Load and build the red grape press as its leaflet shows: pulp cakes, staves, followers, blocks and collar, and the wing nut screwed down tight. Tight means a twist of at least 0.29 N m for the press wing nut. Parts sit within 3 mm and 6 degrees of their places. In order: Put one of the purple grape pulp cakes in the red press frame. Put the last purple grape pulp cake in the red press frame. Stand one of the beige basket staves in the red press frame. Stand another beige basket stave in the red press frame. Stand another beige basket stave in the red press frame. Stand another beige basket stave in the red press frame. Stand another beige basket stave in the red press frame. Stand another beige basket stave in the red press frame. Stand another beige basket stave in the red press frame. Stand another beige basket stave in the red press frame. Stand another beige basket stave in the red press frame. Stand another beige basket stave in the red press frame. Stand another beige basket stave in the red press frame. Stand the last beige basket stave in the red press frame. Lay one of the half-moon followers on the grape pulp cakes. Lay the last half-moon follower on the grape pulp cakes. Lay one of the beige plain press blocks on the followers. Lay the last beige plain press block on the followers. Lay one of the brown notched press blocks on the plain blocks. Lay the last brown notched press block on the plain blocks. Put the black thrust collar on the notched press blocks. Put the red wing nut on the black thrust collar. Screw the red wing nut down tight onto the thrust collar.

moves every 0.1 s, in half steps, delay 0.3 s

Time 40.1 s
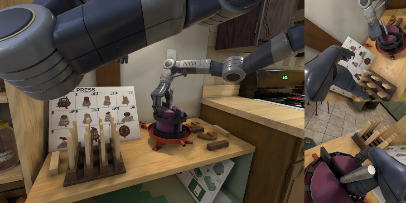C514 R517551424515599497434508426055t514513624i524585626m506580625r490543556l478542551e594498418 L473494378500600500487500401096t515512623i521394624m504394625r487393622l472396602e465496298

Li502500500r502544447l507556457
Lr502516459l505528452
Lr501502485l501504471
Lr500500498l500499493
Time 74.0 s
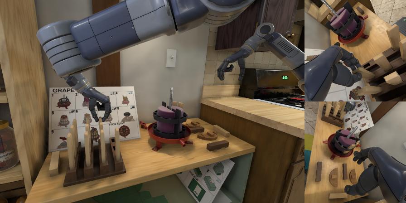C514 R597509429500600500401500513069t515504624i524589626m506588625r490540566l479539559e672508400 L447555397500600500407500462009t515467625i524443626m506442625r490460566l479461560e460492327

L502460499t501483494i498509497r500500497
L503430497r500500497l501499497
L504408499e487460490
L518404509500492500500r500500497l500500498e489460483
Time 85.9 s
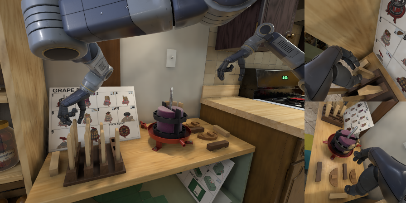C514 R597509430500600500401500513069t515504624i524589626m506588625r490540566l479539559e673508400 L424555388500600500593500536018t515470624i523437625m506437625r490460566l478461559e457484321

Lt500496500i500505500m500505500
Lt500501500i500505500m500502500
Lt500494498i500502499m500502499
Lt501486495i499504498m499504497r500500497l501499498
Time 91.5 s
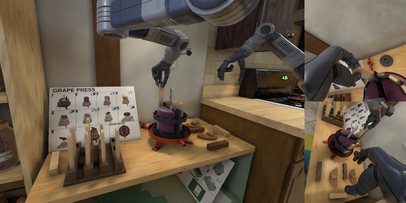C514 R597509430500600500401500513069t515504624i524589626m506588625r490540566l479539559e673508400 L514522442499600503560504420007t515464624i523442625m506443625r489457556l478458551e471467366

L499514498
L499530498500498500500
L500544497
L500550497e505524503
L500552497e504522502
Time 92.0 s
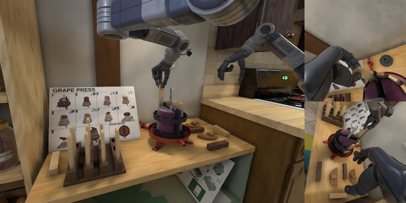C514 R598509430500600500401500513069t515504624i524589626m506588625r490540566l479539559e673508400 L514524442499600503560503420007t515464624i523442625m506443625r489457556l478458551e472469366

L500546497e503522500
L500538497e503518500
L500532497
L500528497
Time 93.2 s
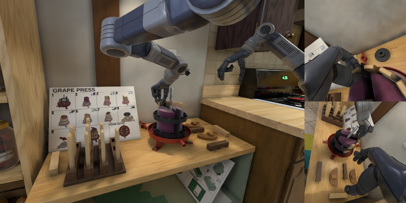C514 R598509429500600500401500513069t515504624i524589626m506588625r490540566l479539559e673508400 L514546442499600503560504420007t515464624i523442625m506442625r489457556l478458551e473479366

L499502498t500496499i500503499m500502499
L499500498t500501500i499499500m500499500
Lt500502500i499497500m500498500
L499500496t500503500i499496500m500497500
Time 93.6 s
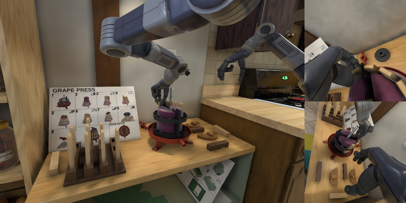C514 R598509430500600500401500513069t515504624i524589626m506588625r490540566l479539559e673508400 L514546442499600503560504420008t515465624i524442625m506442625r489457556l478458551e474479366

Lt500504500i500496500m500496500
L499496496t500509500i501493500m500493500r500502503l501502504
L500478497t500510501r500501503l500501503
L495460494500498500500t500507501r500502506l501502506e493476498
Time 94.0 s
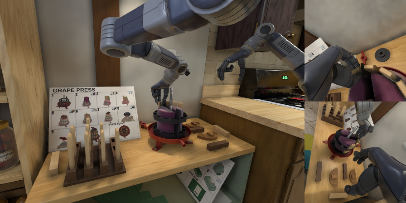C514 R598509430500600500401500513069t515504624i524589626m506588625r490540566l479539559e673508400 L514546442499600503560503420013t515467623i523438625m506439625r489457556l478458551e473479366

L470464473500486500500t500501500e479476481
L441480450500474500500t500499500l500500503e469490463
L424494436500468500500t500498500r500500502l500500502e462498448
L417502431500464500500r500500502l500500502e464502444
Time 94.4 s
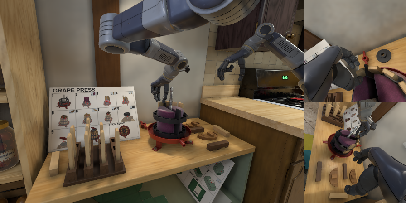C514 R598509430500600500401500513069t515504624i524589626m506588625r490540566l479539559e673508400 L511540439498600503564503423028t515476624i524433625m506433625r490459562l478460556e471476364

L417506431499462498500l501501502e467506441
L419506430499464498500r500500502e472504440
L419506430497464500500e473506436
L419506430497464500500e478502438
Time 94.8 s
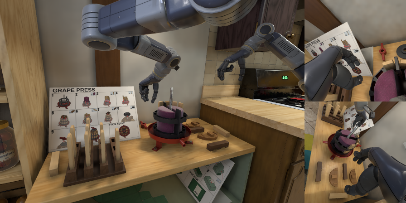C514 R597509429500600500401500513069t515504624i524589626m506588625r490540566l479539559e673508400 L494540425498600503582503442026t515474624i524433625m506433625r490459564l478461559e463476352

L419506430499464498500e482502437
L417506431500462500500e483500436
L417506431500462500500
L419506430497464500500
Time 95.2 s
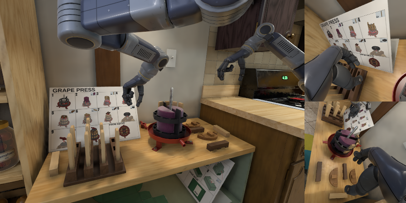C514 R597509430500600500401500513069t515504624i524589626m506588625r490540566l479539559e673508400 L476541410499600501594502466026t515474624i524433625m506433625r490459565l479461559e458477337

L419506430497464500500e494502440
L419506430500462500500e497496443
L417506431500462500500e500498446
L420506431499464498500e502500449
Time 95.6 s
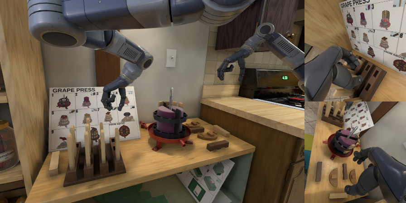C514 R597509430500600500401500513069t515504624i524589626m506588625r490540566l479539559e673508400 L458543395499600500600501494026t515474624i524433625m506433625r490459565l479461559e456477322

L421504433500464500500e503500453
L425504437500466500500e504500461
L440504449500474500500
L458502462500482500500
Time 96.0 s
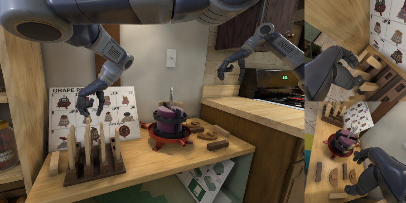C514 R597509429500600500401500513069t515504624i524589626m506588625r490540566l479539559e673508400 L440544380500600500598500522026t515474624i524433625m506433625r490459565l479461559e456477310

L478500479500490500500
L495498494
hold
hold
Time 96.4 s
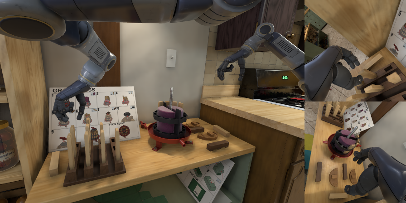C514 R597509429500600500401500513069t515504624i524589626m506588625r490540566l479539559e673508400 L430545372501600500593499536026t515474624i524433625m506433625r490459565l479461559e457477305

hold
hold
hold
L503498500
hold
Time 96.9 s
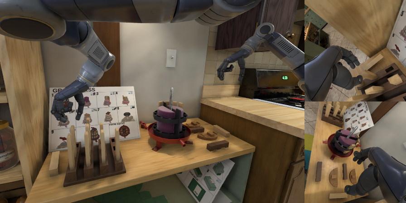C514 R597509429500600500401500513069t515504624i524589626m506588625r490540566l479539559e673508400 L430545372500600500593500536026t515474624i524433625m506433625r490459565l479461559e457477305

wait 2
L503520497
L503540497
L503546497e502518509
L502540496
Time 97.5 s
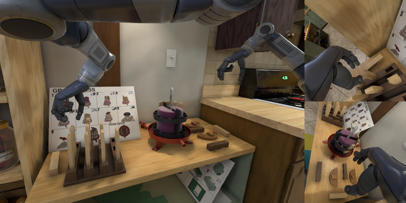C514 R597509430500600500401500513069t515504624i524589626m506588625r490540566l479539559e673508400 L430546372500600500593500536026t515474624i524433625m506433625r490459565l479461559e457478305

L500522497
hold
hold
Lt500496500i500504500m500504500
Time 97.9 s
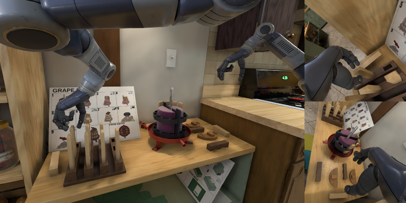C514 R597509430500600500401500513069t515504624i524589626m506588625r490540566l479539559e673508400 L431555372501600500593499536026t515474624i524433625m506433625r490459565l479461559e458482306

Li500505500
Lt500496500m500504500
Lt500496500i500505500m500505500
Lt500496500i500505500
Lt500496500i500505500m500505500
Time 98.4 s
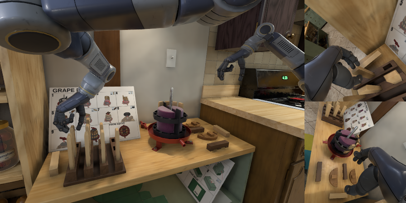C514 R597509429500600500401500513069t515504624i524589626m506588625r490540566l479539559e673508400 L430555372500600500593500536019t515470624i524437625m506436625r490459565l479461559e458482306

Lt500496500i500505500m500505500
Lt500501500i500505500m500505500
Lt500497499i500502499m500501499
Lt501489496i499504498m500503498r500500499l500500498
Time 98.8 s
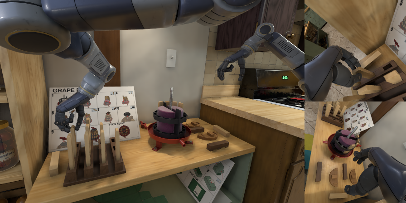C514 R597509430500600500401500513069t515504624i524589626m506588625r490540566l479539559e673508400 L430555372500600500593500536010t515467624i524442626m506441625r490459565l479461559e458482306

Lt502480493i498505497m499505497r500500497l501500497
Lt502480493i498507497m499507496
L502494499i498509497m499508496r500500497l501499497
L502472499t501483494r500500497
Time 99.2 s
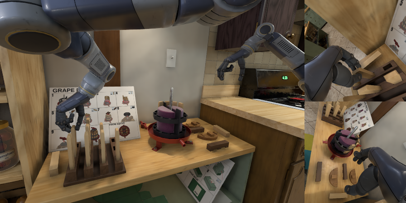C514 R597509430500600500401500513069t515504624i524589626m506588625r490540566l479539559e673508400 L430555372500600500593500536008t515466624i524443625m507443625r490459565l479461559e458482306

L502446499l500500498
L503418497r500499497l500500498e493456495
L503398497e493446495
L502390499r500499497l500499498e495446494
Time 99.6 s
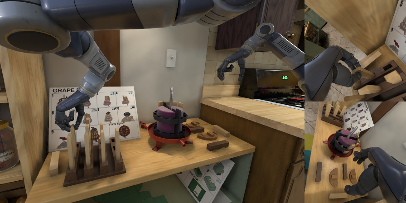C514 R597509430500600500401500513069t515504624i524589626m506588625r490540566l479539559e673508400 L430551372500600500593500536007t515465624i523443625m506443625r490459561l479460555e457480305

L503390500e496446495
L505390503500502500500e499446498
L512394508500504500500r500499498l500499499e499448506
L535412523500510500500e500440518
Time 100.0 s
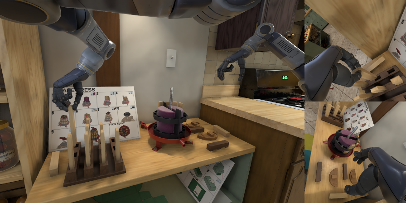C514 R597509429500600500401500513069t515504624i524589626m506588625r490540566l479539559e673508400 L431530372500600500593500536007t515465624i523443625m506443625r490458558l478460553e456468303

L558434543500516500500e502426540
L577460559498520501500e500444557
L585484565500522500500e499476568
L587496565499524498500e496506571
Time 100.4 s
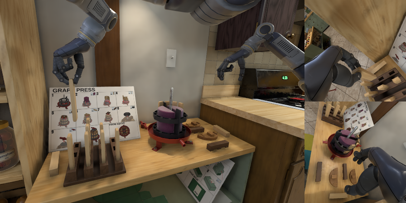C514 R597509429500600500401500513069t515504624i524589626m506588625r490540566l479539559e673508400 L436509376500600501595500531007t515465624i523443625m506443625r490458556l478459552e456454307

L585498565499524498500e497516575
L586500567502524499500e504510580
L587500565502524499500
L587498565500524500500e517490584
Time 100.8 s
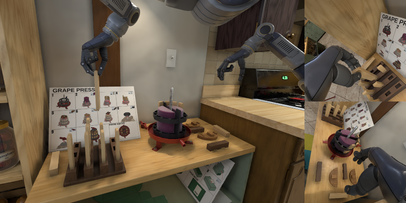C514 R597509430500600500401500513069t515504624i524589626m506588625r490540566l479539559e673508400 L454505390500600499599500514007t515465624i523443625m506443625r490458556l478459551e456452322

L587498565500524500500e525480583
L587498565500524500500e531476581
L586500564502524499500e538470578
L585498565502524499500e544470575
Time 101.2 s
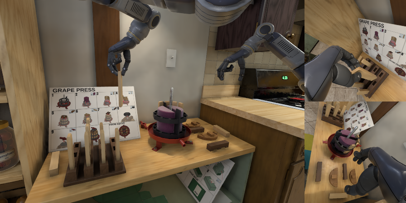C514 R597509430500600500401500513069t515504624i524589626m506588625r490540566l479539559e673508400 L472506405500600500600500496007t515465624i523443625m506443625r490458556l478459551e459450340

L585498565500524500500e547486576
L583498563500524500500e546502571
L578498560502524499500e545508564
L565498547502518499500e538506549
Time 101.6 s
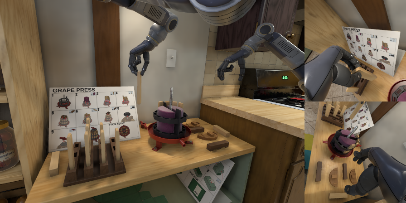C514 R597509430500600500401500513069t515504624i524589626m506588625r490540566l479539559e673508400 L491506420500600500598500478007t515465624i523443625m506443625r490458556l478459551e469445357

L545500533502512499500
L523500515502508499500
hold
hold
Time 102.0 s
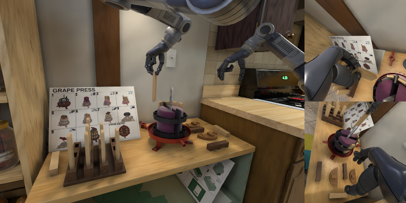C514 R598509430500600500401500513069t515504624i524589626m506588625r490540566l479539559e673508400 L507506433500600499593500464007t515465624i523443625m506443625r490458556l478459551e477446368

L497498497
hold
hold
hold
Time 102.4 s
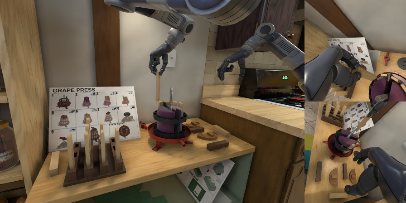C514 R597509430500600500401500513069t515504624i524589626m506588625r490540566l479539559e673508400 L508506434500600500592500461007t515465624i523443625m506443625r490458556l478459551e477447369

L497498497
hold
hold
hold
L499504498504500502500
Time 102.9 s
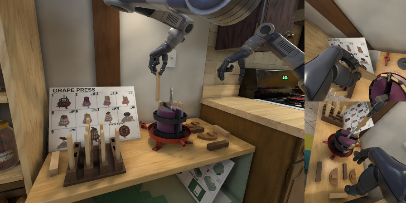C514 R598509430500600500401500513069t515504624i524589626m506588625r490540566l479539559e673508400 L508506434500600500592499461007t515465624i523443625m506443625r490458556l478459551e477447369

L496510498
L497522497503500500500
L499534496
L499544496e499520506
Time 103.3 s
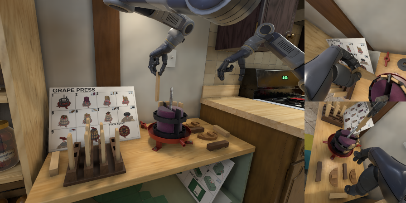C514 R598509430500600500401500513069t515504624i524589626m506588625r490540566l479539559e673508400 L508507434500600502592501461007t515465624i523443625m506443625r490458556l478459551e477447369

L500548497e501522507
L500540497e499522506
L500526497e501514504
L500514497
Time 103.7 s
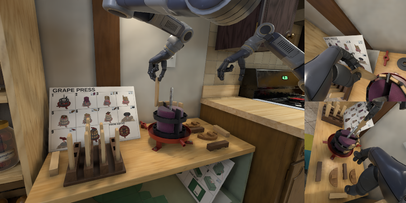C514 R597509430500600500401500513069t515504624i524589626m506588625r490540566l479539559e673508400 L508516434500600502592501461007t515465624i523443625m506443625r490458556l478459551e476452369

L500508497t501484495i498510496m500507497l500499499
L500510497
L500510497
L499506498
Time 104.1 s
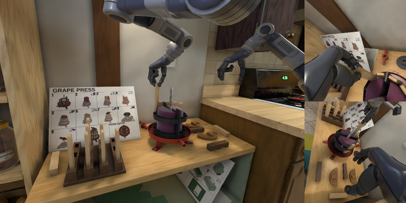C514 R598509430500600500401500513069t515504624i524589626m506588625r490540566l479539559e673508400 L508520434500600502592501461007t515465624i523443625m506443625r490458556l478458551e476454370

hold
hold
hold
L500514497501498502500
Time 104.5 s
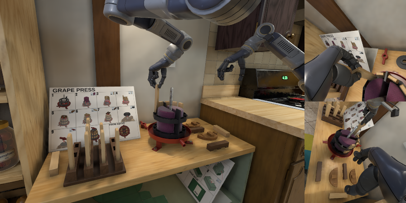C514 R597509430500600500401500513069t515504624i524589626m506588625r490540566l479539559e673508400 L508522434500600502592501461007t515465624i523443625m506443625r490458556l478458551e477455370

L500530497500494500500
L500542497500496500500
L500550497e508522509
L500552497
L500548497
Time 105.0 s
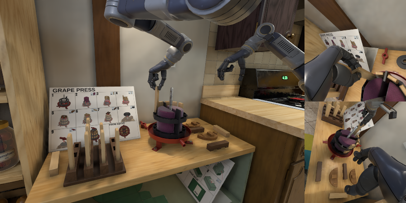C514 R598509430500600500401500513069t515504624i524589626m506588625r490540566l479539559e673508400 L508526434500600502593501464007t515465624i523443625m506443625r490458556l478458551e477459372

L497538497
L499532498
L500528497
L500528497
